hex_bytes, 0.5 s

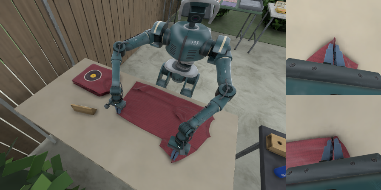R -159 833 535, -2 100 -8, -88 2 47, 6. L 193 820 220, -20 89 -40, -88 1 47, 4. Base. Camera 1661, 2 77 64, 100 -2 0

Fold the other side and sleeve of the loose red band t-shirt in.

78080677280396A7FCEF37D38026877F68567FBF20800800800
